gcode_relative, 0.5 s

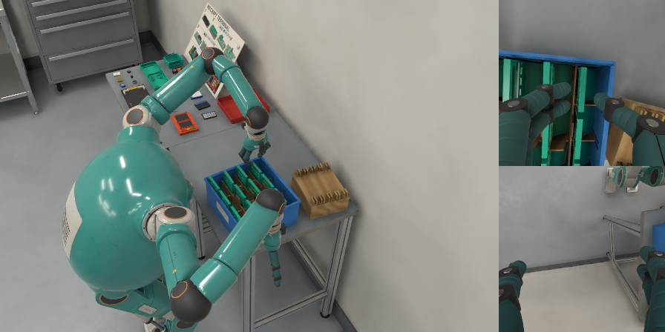R 299 -381 1042, -1 0 -100, 0 100 0, 126, tips 0 -75 146, 12 74 147, -12 74 147. L 436 89 969, 6 25 -97, 97 21 11, 27, tips 0 23 145, 12 -21 147, -12 -21 146. Base. Camera -25 -1133 2201, 24 67 -70, 94 -34 0

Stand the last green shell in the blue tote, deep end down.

T2 G91 G1 X-7.7 Y-10.0 Z48.2 A0.3 B1.1 C-0.2 S94.5
T2 M100 (thumb) 0.0 24.4 0.3
T2 M100 (index) 0.0 -24.8 -0.1
T2 M100 (middle) 0.0 -24.7 0.3
